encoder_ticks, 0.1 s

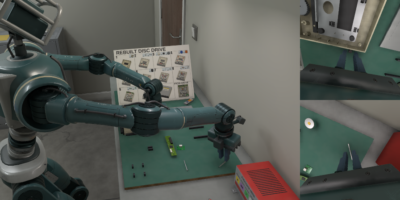R joints 86 44 -104 47 -78 67 -15, 613 -431 49, 17 5 -98, 27 -96 0, 14. L joints 82 -13 -99 52 -91 80 -45, 486 -119 40, 0 0 -100, 94 -34 0, 22. Torso joints 408. Base. Camera -37 -1064 762, 42 78 -47, 87 -49 -3
3027,2549,870,2578,1161,2806,1880,14,2986,1901,926,2635,1008,2960,1539,22,408,0,0,2048

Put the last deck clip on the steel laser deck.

3027,2549,870,2578,1161,2806,1880,14,2969,1896,917,2622,1000,2946,1533,22,408,0,0,2048
